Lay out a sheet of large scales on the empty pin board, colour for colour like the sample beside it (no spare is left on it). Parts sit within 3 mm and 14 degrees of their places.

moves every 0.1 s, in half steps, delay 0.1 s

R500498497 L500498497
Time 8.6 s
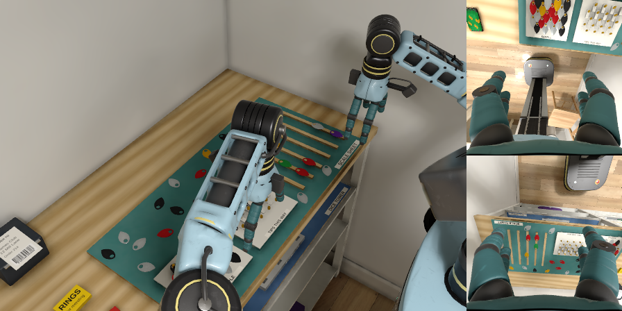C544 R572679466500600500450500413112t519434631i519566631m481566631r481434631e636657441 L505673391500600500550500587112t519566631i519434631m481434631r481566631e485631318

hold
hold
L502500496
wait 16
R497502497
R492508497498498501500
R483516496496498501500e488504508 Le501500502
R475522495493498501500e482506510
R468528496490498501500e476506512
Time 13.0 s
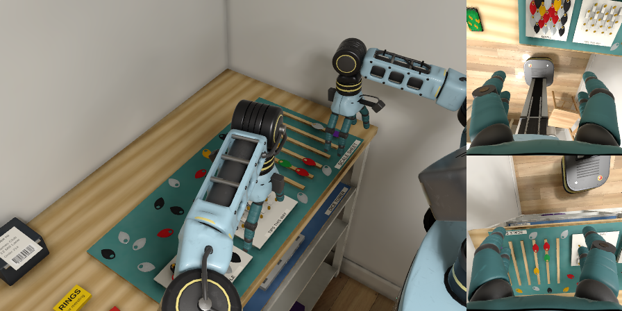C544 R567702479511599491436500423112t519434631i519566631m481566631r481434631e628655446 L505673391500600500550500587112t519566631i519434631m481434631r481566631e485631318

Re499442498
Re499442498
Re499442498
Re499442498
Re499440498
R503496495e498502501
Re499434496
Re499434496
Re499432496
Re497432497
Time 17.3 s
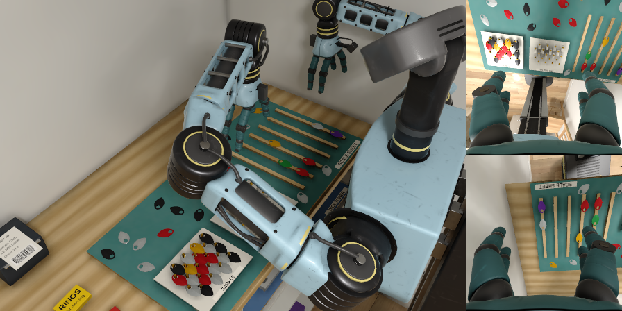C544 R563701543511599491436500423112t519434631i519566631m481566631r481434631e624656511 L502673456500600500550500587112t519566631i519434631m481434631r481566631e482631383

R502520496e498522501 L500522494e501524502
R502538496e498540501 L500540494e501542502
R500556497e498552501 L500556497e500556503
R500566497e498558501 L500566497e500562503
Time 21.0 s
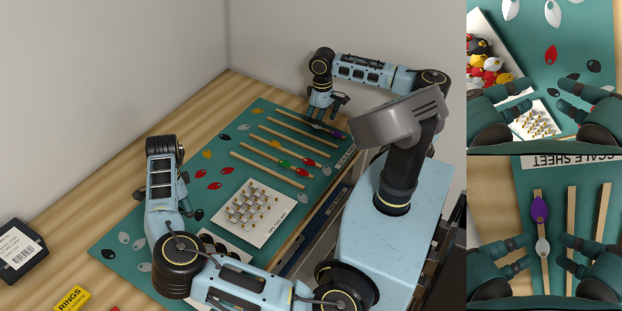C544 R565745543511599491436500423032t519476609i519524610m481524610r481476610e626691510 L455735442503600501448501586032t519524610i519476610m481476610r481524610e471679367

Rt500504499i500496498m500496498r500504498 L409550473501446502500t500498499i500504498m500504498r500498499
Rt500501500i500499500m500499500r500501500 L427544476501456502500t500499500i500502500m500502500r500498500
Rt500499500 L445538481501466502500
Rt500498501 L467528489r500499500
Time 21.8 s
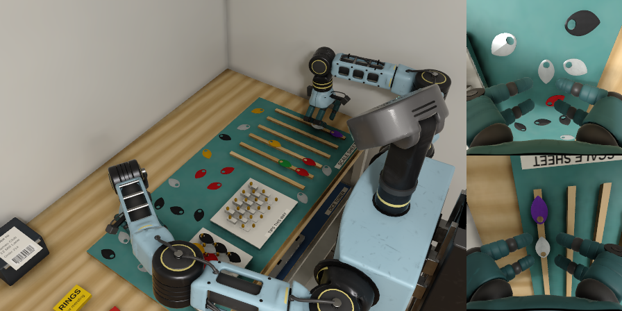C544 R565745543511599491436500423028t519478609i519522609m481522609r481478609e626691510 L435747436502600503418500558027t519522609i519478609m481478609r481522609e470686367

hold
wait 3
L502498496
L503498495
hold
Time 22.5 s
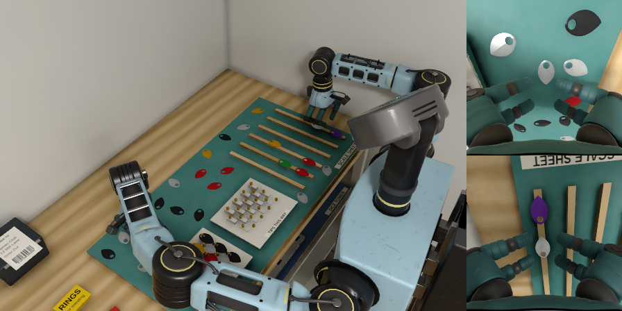C544 R565745543511599491436500423028t519478609i519522609m481522609r481478609e626691510 L435748436502600503418500558027t519522609i519478609m481478609r481522609e470686367

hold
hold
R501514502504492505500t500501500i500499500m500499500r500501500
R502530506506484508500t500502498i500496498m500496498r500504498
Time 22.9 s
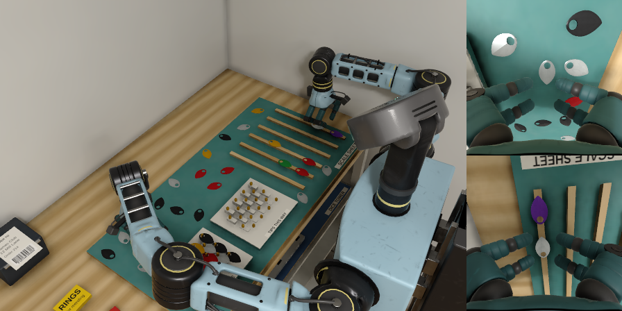C544 R565745543511599491436500423028t519478609i519522609m481522609r481478609e626691510 L436748436502600503418500558027t519522609i519478609m481478609r481522609e470686367

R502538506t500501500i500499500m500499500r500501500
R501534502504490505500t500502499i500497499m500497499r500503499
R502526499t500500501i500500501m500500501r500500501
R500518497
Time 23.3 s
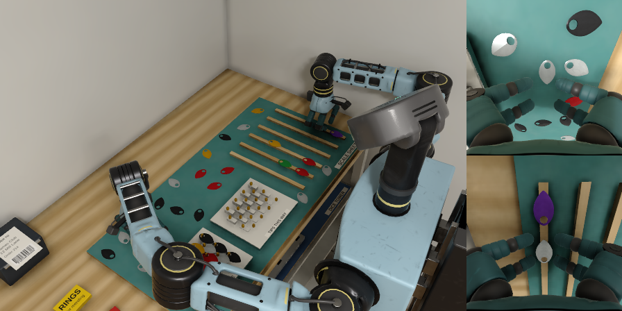C544 R565751544508600494441500419024t519480609i519520609m481520609r481480609e627692509 L436748436502600503418500558027t519522609i519478609m481478609r481522609e470686367

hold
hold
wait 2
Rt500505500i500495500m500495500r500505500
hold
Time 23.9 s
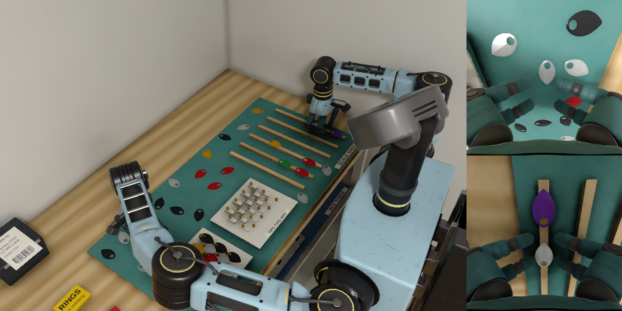C544 R565753544508600494442500419025t519479609i519520609m481520609r481480609e628692509 L436748436502600503418500558027t519522609i519478609m481478609r481522609e470686367

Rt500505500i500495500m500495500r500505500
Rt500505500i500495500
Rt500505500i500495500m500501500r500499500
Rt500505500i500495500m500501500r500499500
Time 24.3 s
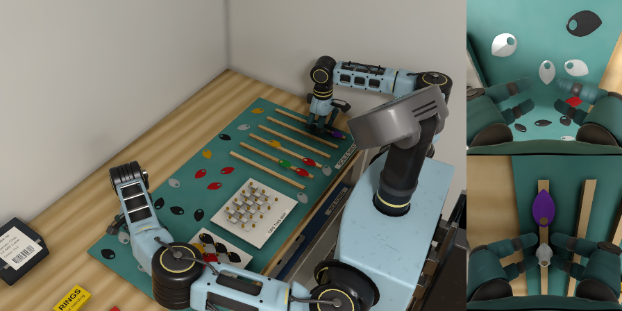C544 R565753544508600495442500419014t519485609i519515609m481516609r481484609e628692509 L436748436502600503418500558027t519522609i519478609m481478609r481522609e470686367

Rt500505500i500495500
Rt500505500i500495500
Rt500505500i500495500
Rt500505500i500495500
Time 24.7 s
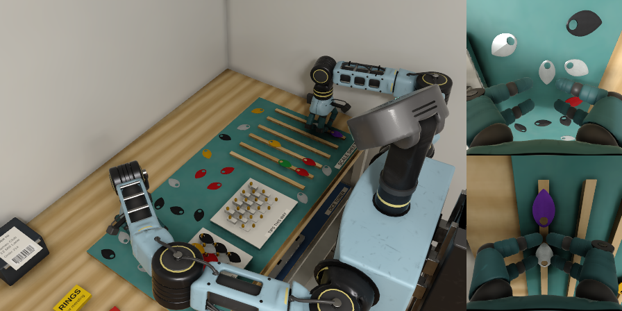C544 R565753544508600495442500419002t519491609i519509609m481517609r481483609e628692509 L436748436502600503418500558027t519522609i519478609m481478609r481522609e470686367

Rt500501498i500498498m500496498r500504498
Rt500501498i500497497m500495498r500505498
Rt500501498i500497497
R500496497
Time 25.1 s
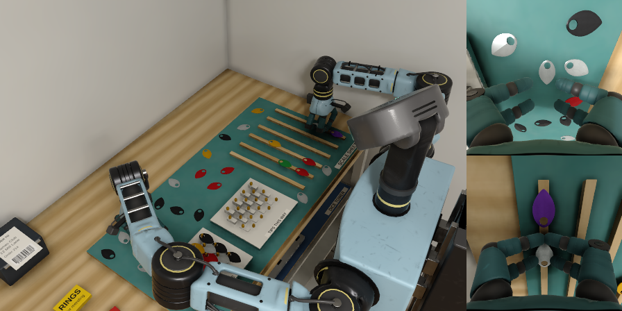C544 R565753544508600494442500419000t519494609i519507609m481516609r481484609e628692509 L436748436502600503418500558027t519522609i519478609m481478609r481522609e470686367

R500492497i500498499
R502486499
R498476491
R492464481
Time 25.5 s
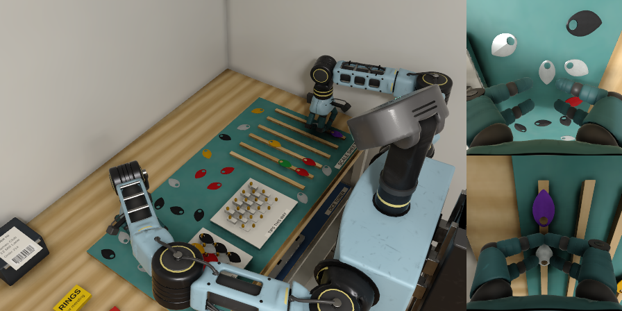C544 R565752544508600494442500419000t519494608i519507609m481515609r481485609e628692509 L436748436502600503418500558027t519522609i519478609m481478609r481522609e470686367

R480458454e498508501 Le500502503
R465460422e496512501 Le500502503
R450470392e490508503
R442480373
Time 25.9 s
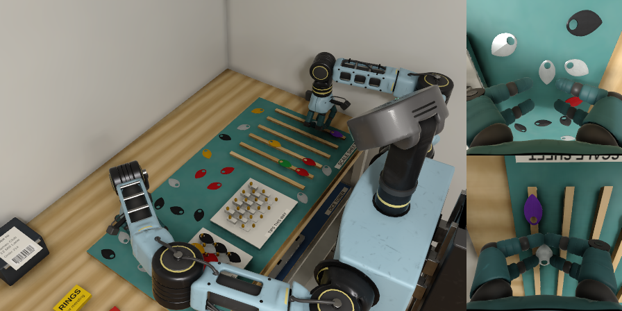C544 R562747539507600495442500419000t519494609i519507609m481515609r481485609e628693509 L436748436502600503418500558027t519522609i519478609m481478609r481522609e470686367

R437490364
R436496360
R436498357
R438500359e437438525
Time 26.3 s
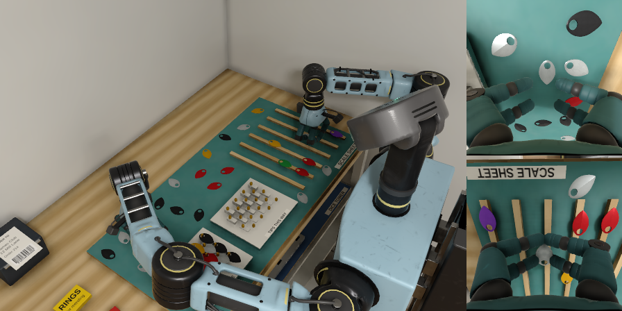C544 R553744519508600496442501419000t519494608i519507609m481515609r481485609e625692511 L436748436502600503418500558027t519522609i519478609m481478609r481522609e470686367

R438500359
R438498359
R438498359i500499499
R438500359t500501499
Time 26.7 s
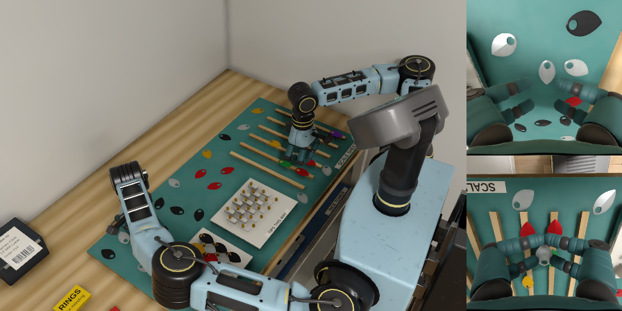C544 R543744497508600496442501419000t519494608i519507609m481515609r481485609e613681515 L436748436502600503418500558027t519522609i519478609m481478609r481522609e470686367

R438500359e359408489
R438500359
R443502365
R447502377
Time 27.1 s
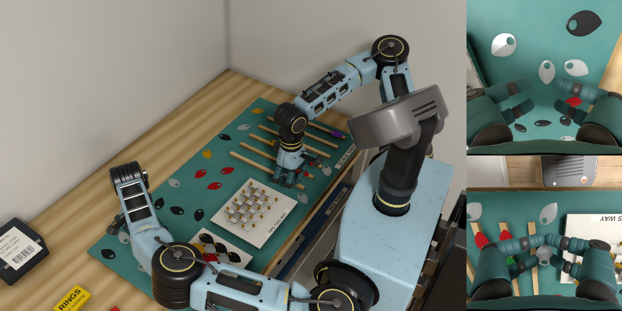C544 R534744476508600496442502419000t519494608i519507609m481515609r481485609e593666514 L435748436502600503418500558027t519522609i519478609m481478609r481522609e470686367

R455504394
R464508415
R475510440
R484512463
